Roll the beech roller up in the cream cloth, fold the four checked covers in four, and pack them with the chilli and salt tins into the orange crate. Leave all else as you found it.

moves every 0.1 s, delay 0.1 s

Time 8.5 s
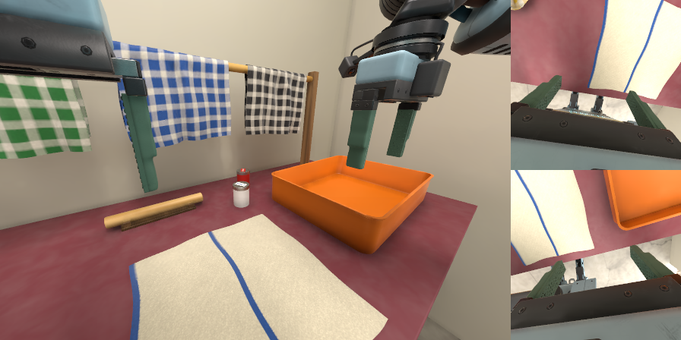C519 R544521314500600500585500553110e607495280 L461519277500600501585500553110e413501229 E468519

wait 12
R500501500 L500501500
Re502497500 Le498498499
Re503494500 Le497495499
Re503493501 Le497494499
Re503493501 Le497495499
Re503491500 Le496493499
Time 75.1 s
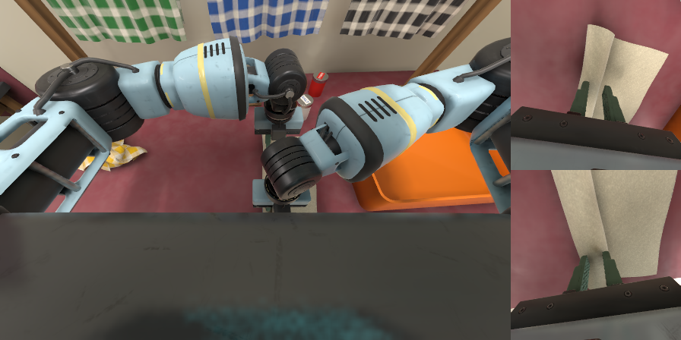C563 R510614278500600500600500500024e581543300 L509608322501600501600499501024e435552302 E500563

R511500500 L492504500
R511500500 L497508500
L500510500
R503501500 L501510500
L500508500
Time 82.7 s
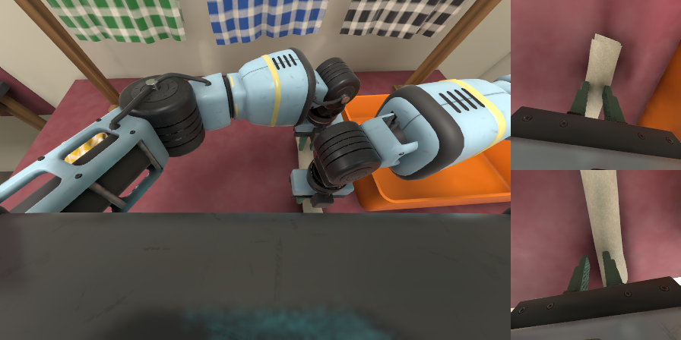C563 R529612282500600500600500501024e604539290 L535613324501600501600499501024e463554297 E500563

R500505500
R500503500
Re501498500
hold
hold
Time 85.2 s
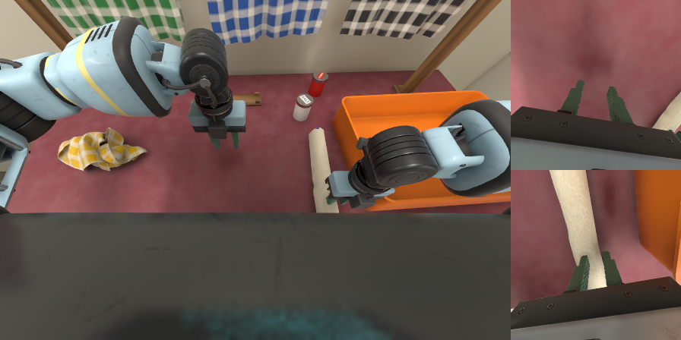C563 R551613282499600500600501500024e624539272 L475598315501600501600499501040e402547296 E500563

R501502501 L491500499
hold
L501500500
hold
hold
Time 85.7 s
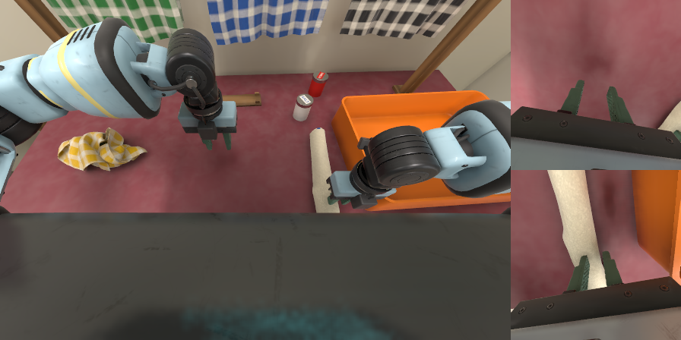C563 R551613282500600500600500501024e625539271 L472598314500600500600500501040e398547294 E500563

hold
R500500501
R501498501
R500497501
R500495500
R500492502
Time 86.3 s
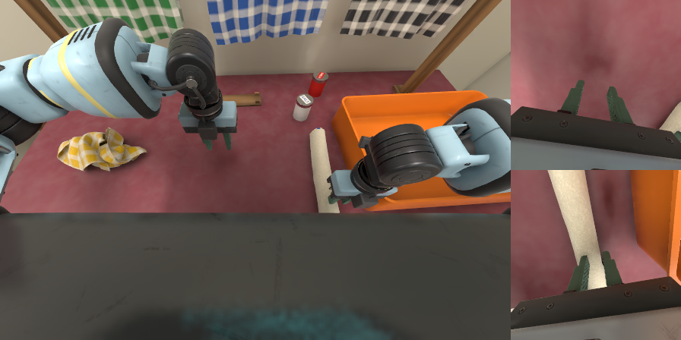C563 R551612282500600500600500500024e625539271 L472598314500600500600500501040e398547294 E500563

R499488504500500500503
R498483508
R497480511500500500509
R494481513
R493483515500500499504
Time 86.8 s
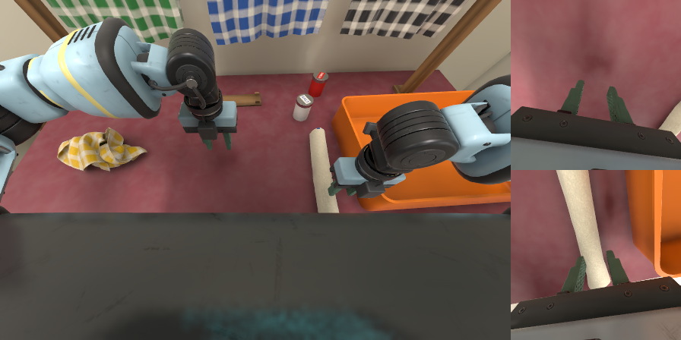C563 R549603287499600500600501501036e624534272 L472598314500600500600500501040e398547294 E500563

R493487513
R494491510
Re497494503
hold
R500500500
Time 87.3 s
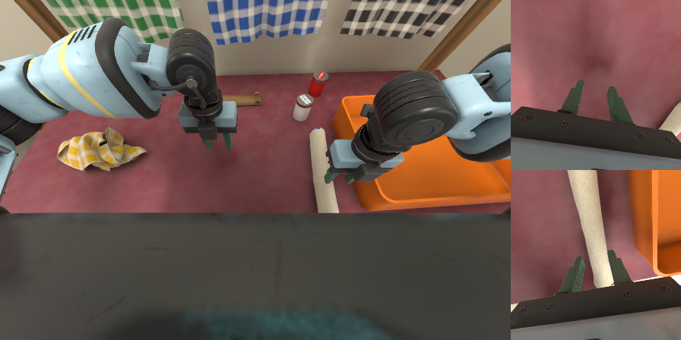C563 R547599291500600500600500500040e621531275 L472598314500600500600500501040e398547294 E500563

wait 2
B500502500
B500506500
B500511500
B500515500
B500518500
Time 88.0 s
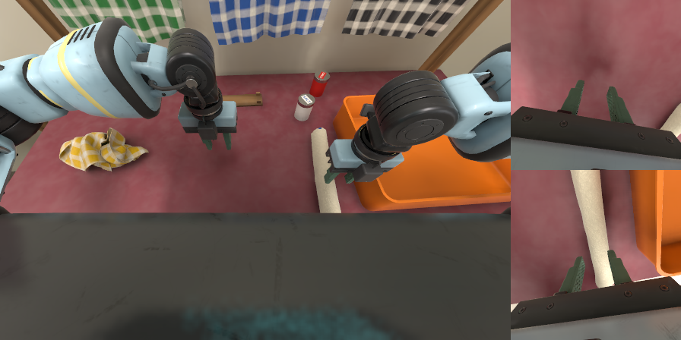C563 R547599291500600500600500500040e621531275 L472598314500600500600500501040e397547294 E500563

B500522500
B500525499
B500528499
B500531500
B500534500
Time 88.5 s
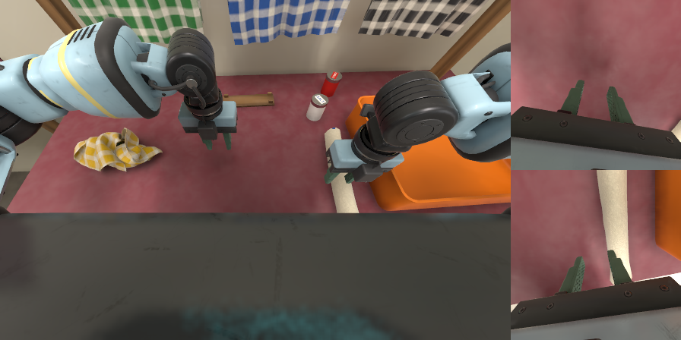C563 R547599291500600500600500500040e621531275 L472598314500600500600500501040e398547294 E500563

L499500500 B500535500
B500537500
B500538500
B500538499
B500538499
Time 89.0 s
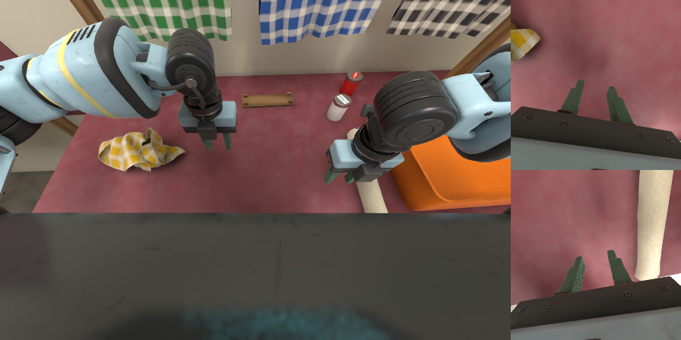C563 R547599291500600500600500500040e621531275 L472598314500600500600500501040e398547294 E500563

B500538500
B500537500
B500535500
B500533499
B500531499
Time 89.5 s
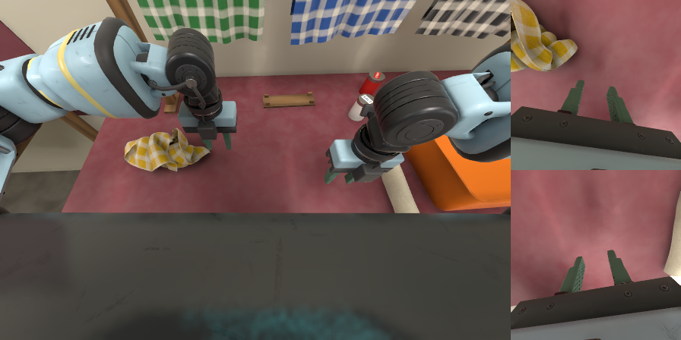C563 R547599291500600500600500500040e621531275 L472598314500600500600500501040e398547294 E500563

B500529500
B500526500
B500523500
B500519500
B500515500
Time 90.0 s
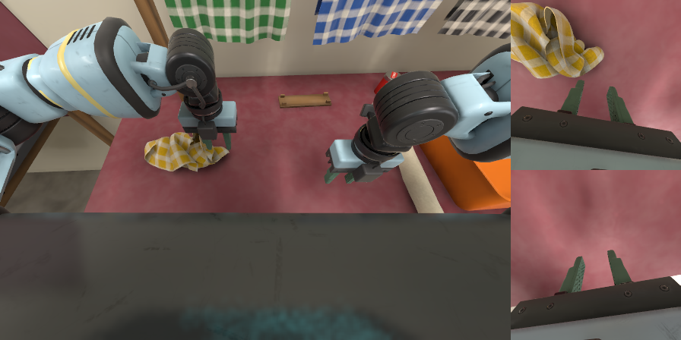C563 R547599291500600500600500500040e620531275 L472598314500600500600500501040e397547294 E500563

B500511500
B500507500
hold
hold
hold
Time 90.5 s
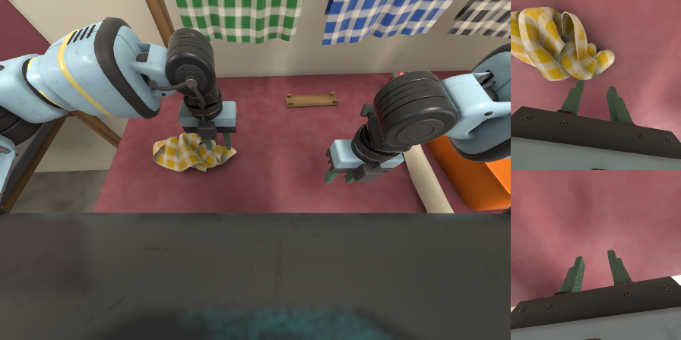C563 R547599291500600500600500500040e621531275 L472598314500600500600500501040e398547294 E500563

R496500503500496500500 L495500499
R491500505500492500503 L489500498
R486500508500488500500 L483500497
R484501510500486500500 L480500496
R482501511500484500500 L479500495
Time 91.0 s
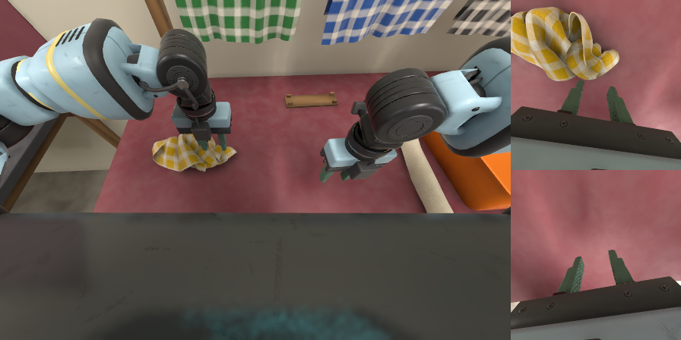C563 R543599294500600500599500514043e616531280 L467598313500600500600500501040e392547291 E500563

R482501511500484500500 L480500495500500500503
R482501511500484500500 L481500495
R481501511500484500503 L481500495
R481501511500484501500e480497513 L482500496
R481501511501484501500 L482500496
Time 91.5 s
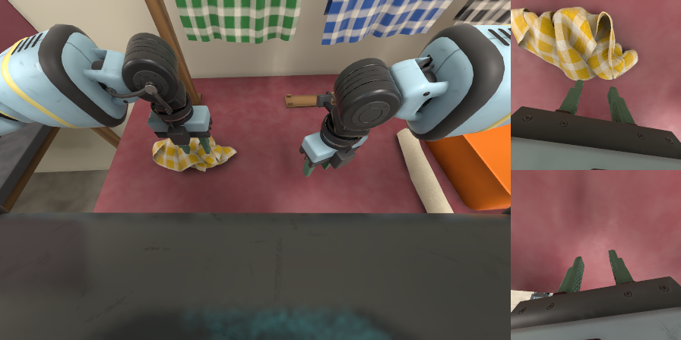C563 R533599300501600499590500543046e606530288 L456598311501600501600499501043e382547285 E500563

R481502511501484500500 L483500495
R480502511500484500500 L483500495
R480502511500484500500 L484500495
R480502511500484500500 L485500496
R480503510500484500503 L486500495
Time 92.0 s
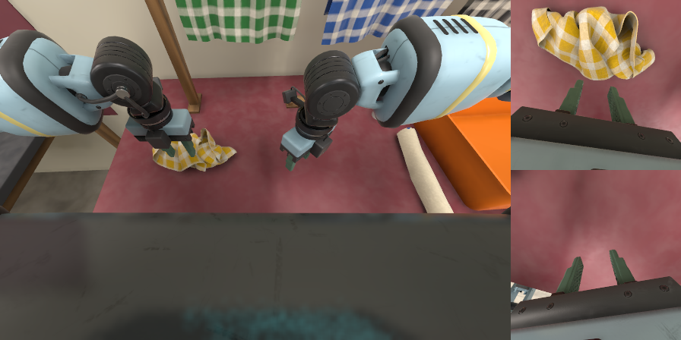C563 R523600305501600500575500566046e597531293 L448598308501600500600499501043e376547279 E500563

R480503510500484500500 L486500495
R479503510500484501500 L487500496
R479503511501484501500 L488500496500500500503
R479503511501484500500e479499507 L489500495
R479502510500484500500 L489500495
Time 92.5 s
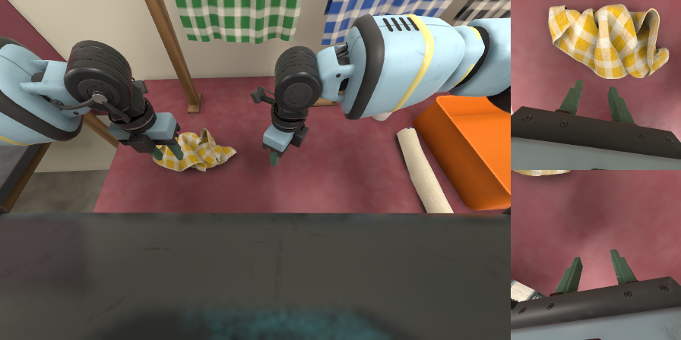C563 R511602311500600500549500587049e584533298 L440598305501600500600499501046e370547272 E500563

R478503510500484500500 L489500495
R479504510500485500500 L490500496
R478505511501485500500 L491500496
R478507511501484501503 L491500495
R477509510500484501500 L491501495
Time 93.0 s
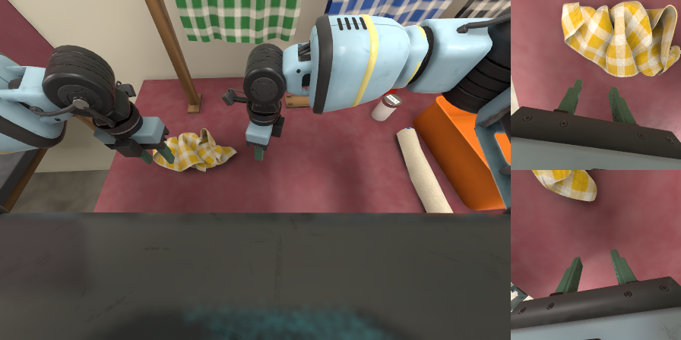C563 R499604317501600500522500598049e572536302 L435598303501600500600499501046e366547267 E500563

R477510509500484500500 L493501495
R476511510500484500500 L493502495
R476512510501484500500e475506501 L493502495
R476513510501484500500 L494502495
R477512510501484500500 L495501496
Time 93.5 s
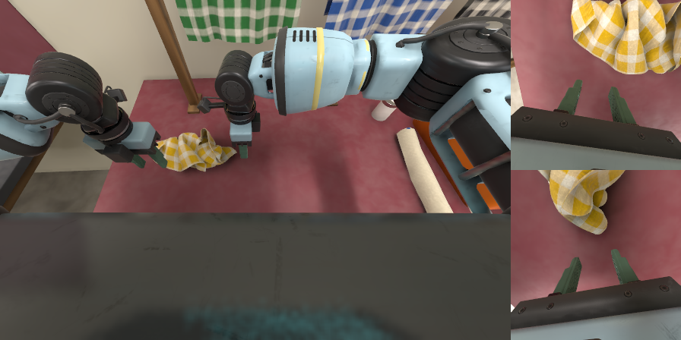C563 R488609322500600500494500600052e560540303 L431598300501600500600499501046e363547263 E500563

R481510508500488501500 L496501497
R487508505500492501500 L497501498
R494504503500496500500
L500500499
hold
